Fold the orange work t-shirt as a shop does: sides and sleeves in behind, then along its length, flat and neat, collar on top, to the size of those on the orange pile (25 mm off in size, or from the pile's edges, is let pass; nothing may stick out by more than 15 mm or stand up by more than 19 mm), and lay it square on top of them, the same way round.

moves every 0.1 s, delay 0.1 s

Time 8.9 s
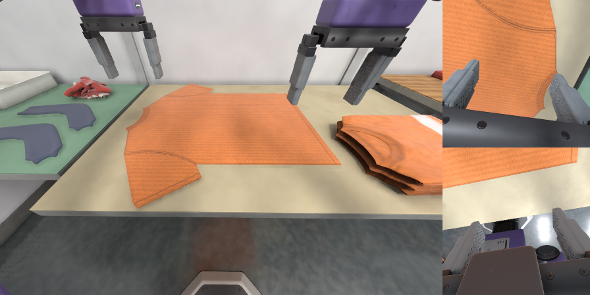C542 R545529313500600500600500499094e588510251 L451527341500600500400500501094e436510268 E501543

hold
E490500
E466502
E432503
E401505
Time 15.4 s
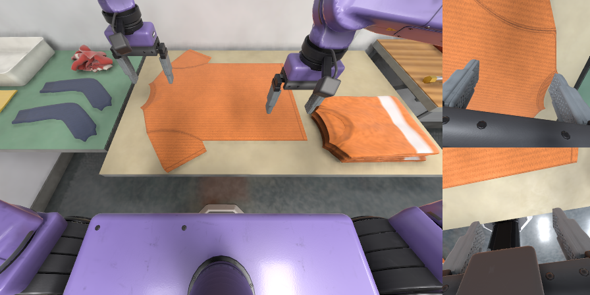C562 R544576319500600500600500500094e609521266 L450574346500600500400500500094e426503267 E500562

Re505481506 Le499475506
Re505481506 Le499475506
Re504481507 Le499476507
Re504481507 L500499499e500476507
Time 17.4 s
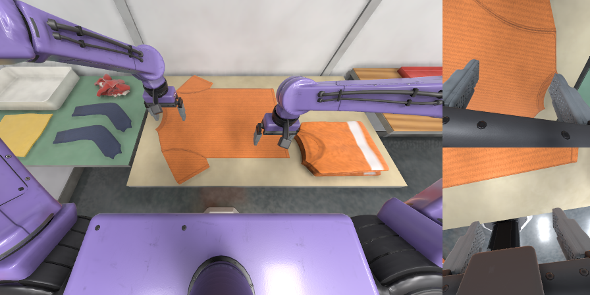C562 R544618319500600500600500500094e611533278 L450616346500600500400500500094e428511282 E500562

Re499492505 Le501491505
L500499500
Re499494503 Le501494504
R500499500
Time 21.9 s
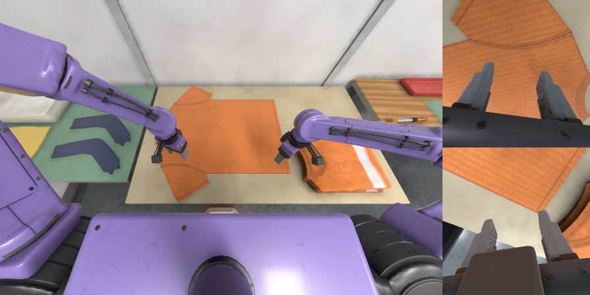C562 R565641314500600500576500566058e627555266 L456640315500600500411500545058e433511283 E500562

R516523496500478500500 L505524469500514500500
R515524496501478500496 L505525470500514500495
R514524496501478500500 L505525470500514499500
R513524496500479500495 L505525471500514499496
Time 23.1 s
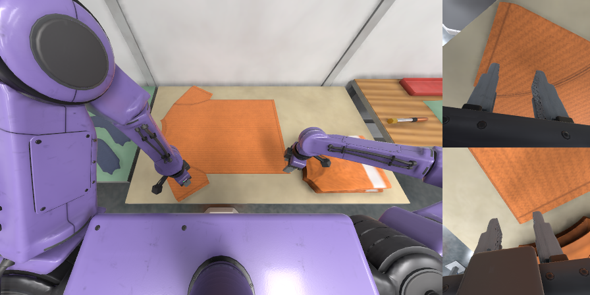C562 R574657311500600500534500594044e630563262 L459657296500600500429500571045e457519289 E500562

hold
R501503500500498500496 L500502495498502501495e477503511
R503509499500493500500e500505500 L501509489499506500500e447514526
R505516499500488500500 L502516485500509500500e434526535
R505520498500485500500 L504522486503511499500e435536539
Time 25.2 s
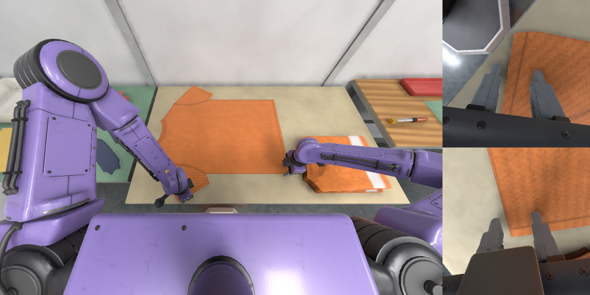C562 R578672311500600501501499600040e629566266 L461672284500600501447499585040e434542307 E500562

R500507500502500500500 L500507501501500501500
R501507500 L499507500501500501500
R501506501 L499506500
R501505500501500500500 L499505500
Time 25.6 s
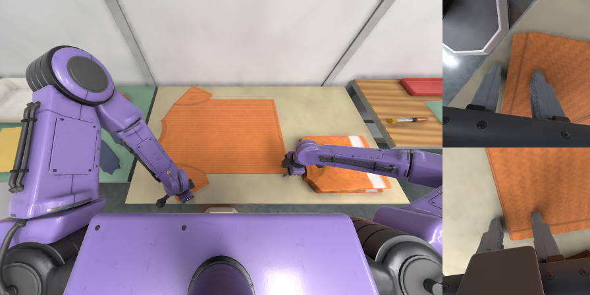C562 R578674311500600503500497600040e628567267 L461674284498600502447497585040e434544309 E500562

L500505500501500500500
R501505500 L500505500500500500500
hold
hold
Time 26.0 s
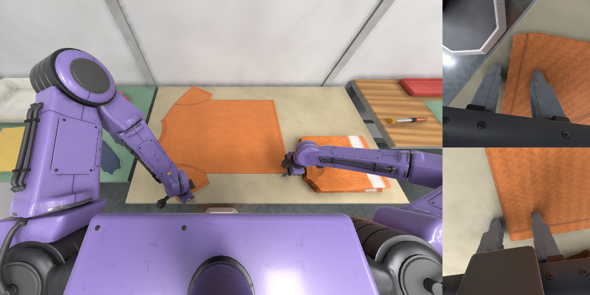C561 R578674311500600504500496600040e629567267 L461674285498600504448496585040e434545309 E500562

R501504500 L500504500
R501502501499500500495 L499502501499500500496
hold
R501502502499500500493 L499502502499500500495
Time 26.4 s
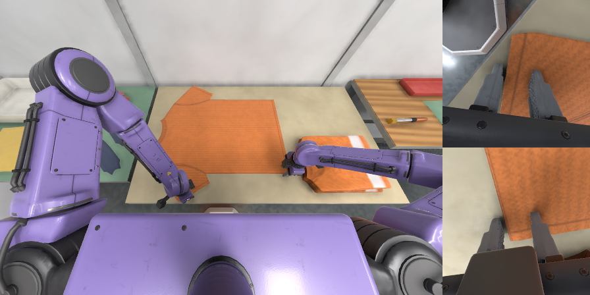C561 R578674311500600504500496600035e629567267 L461674285498600503448496585036e434544309 E500562

R501502503 L498502503
R501502503500500500495 L498502503499500500496
R500503504 L498502504
R500503504500500500496 L498503503500499500495
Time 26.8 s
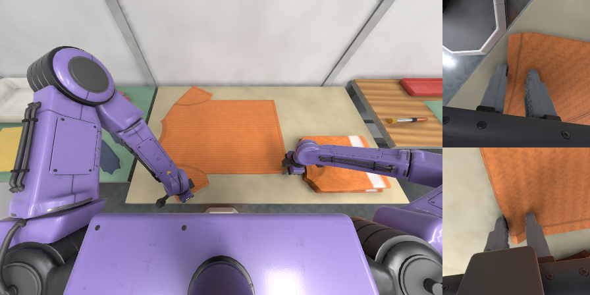C561 R578674312500600504500496600026e628567268 L461674285498600503448496585027e434544309 E500562

R500502504 L498503504
R501502504499500500496 L498503504500500500496
R501503504 L497503504
R501503504499500500495 L498503504499500500495
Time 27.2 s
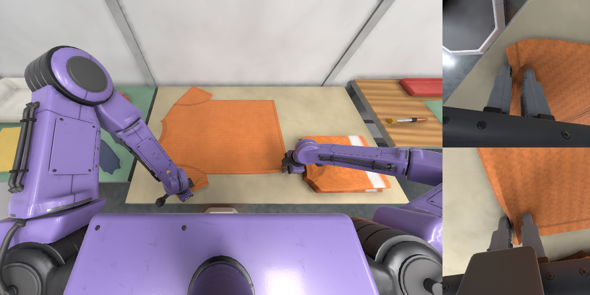C561 R578674313500600504500496600018e628566269 L460674286498600503448496585018e434544309 E500562

R500503504 L498503504
R500503504500500500496 L498503504499500500497
R500503504 L497503505500500500500e501500500
R500503504500500500497 L498503505500500500497
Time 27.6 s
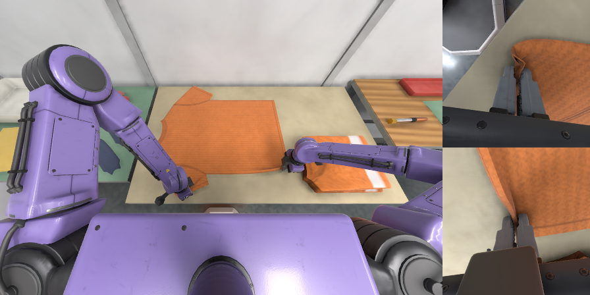C561 R578674314500600504500496600009e627566270 L459674287498600503448496585009e434543308 E500562

R500503504 L498503504
R501503504 L498503504
hold
hold
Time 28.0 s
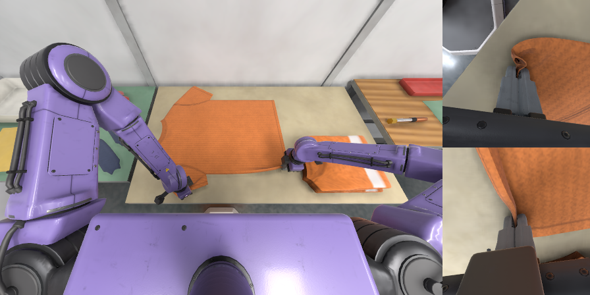C561 R578674316500600504500496600005e627566271 L459674288498600503448496585004e434542308 E500562

R500503501499500500490
hold
hold
hold
hold
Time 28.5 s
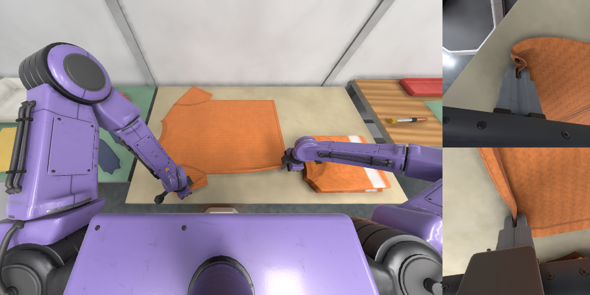C561 R578674316500600504500496600004e627566271 L459674288498600503448496585004e434542308 E500562

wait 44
R500497500 L500492502500501501500
R500492500 L501481502499503502500
R500488501 L501472503499504504495
R501486502 L501469504499505505500
R501487502 L500469506500505506500
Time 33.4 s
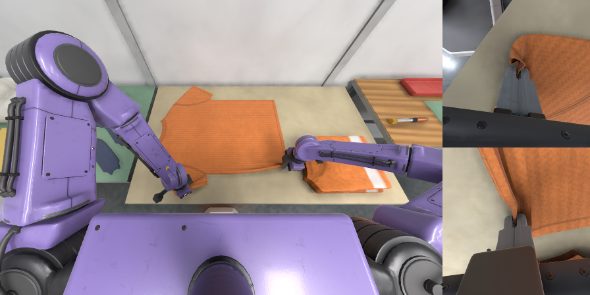C562 R578671315500600503500497600004e628565268 L459668288495600502450496587003e442531302 E500562

R500487504499500500500 L500470509500506506500e549458460
R500488505 L499471513500506506500e535465463
R500488506 L500472516499506506500e506473474
R500488507499500500500 L500474518499507505500e479481486
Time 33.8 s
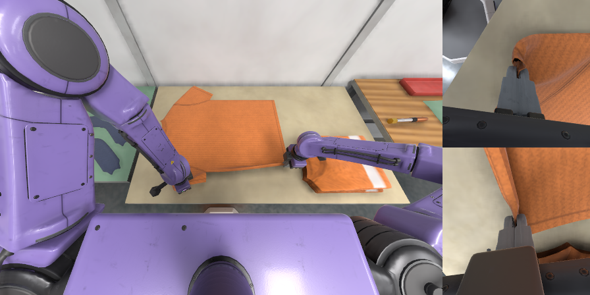C562 R578667317500600503500497600004e628564267 L459657292488599503457492590003e453519290 E500562

R499488508499500500500 L500474519498507505500e464488494
R499489509498500499500 L500475521498508505500e462492497
R499490510 L500476522498508505500e465496498
R500490511498500500500 L500478524498508505500
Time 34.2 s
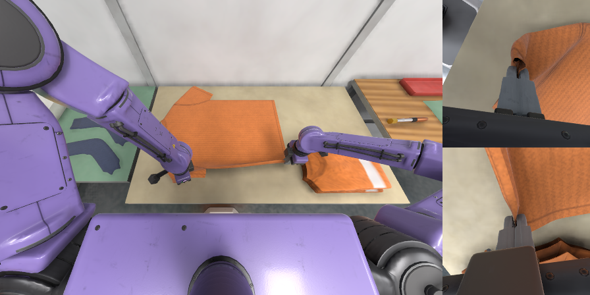C562 R578663319500600502500498600004e628562269 L459649299483598503465491593003e441515289 E500562

R501490511 L500479526497508505500
R501491511498500500500 L500480528497508505500
R500492512498500500500 L500481530498509504500
R500493513497500500500 L499483531498509504500
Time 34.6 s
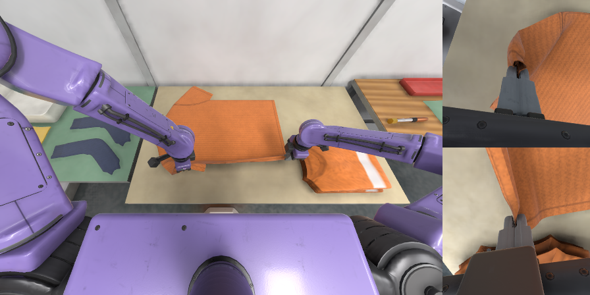C562 R578660323500600500500500600004e626560271 L459641307478597502474493596003e432515289 E500562

R500494513e495498509 L500485533498509503500
R500494514497500500500 L500487533497509503500
R500495514 L500489534497510503500
R500495515497500500500 L500491535497510502500
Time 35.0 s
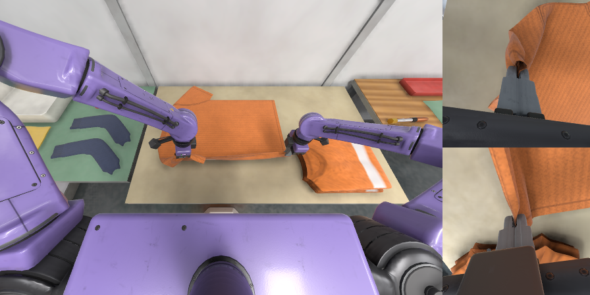C562 R578657328500600497500503600004e624559275 L459636318474597501485495599003e429517290 E500562

R500496515 L500493536498510502500e493512512
R500497515497500500500 L500495536498510501500
R500498515497500500500 L500496537498510501500
R500499515497500500500 L500498537497510500500
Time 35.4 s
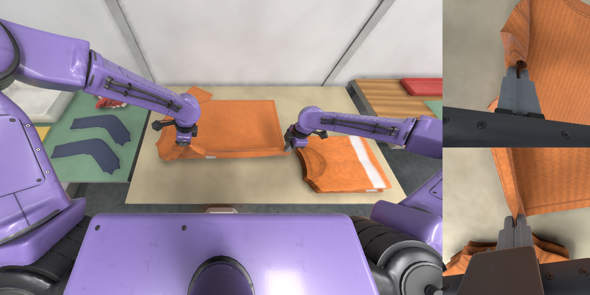C562 R579656333500600494500506600004e621558279 L459634330473596501496498600003e427522294 E500562

R500500515497500500500 L500500537497510500500
R500501515496500500500 L500502537497510499500
R500501515496500500500 L500504536497509499500
R500501515496500500500 L500506536498509499500
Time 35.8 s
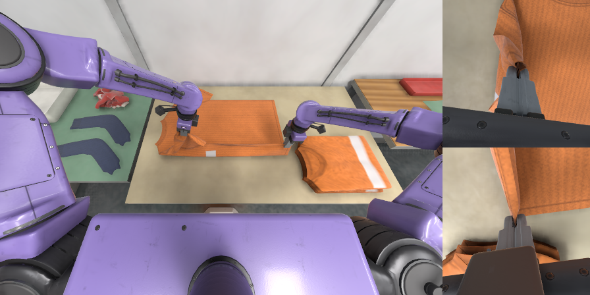C562 R579656338500599490500510599004e617557285 L459634343473596500508502600003e427528299 E500562

R500502514496500500500 L500508535498510498500
R500503514496500500500 L500510534498510498500e498526514
R499504513497500500500 L500510532498509497500
R499503509498500500500 L499508522498506498500
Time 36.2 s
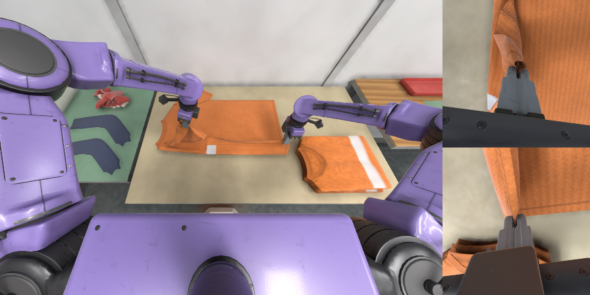C562 R579657343500599485500515599004e613558289 L459636354475597500519505598003e427536304 E500562

L499504512
hold
hold
hold
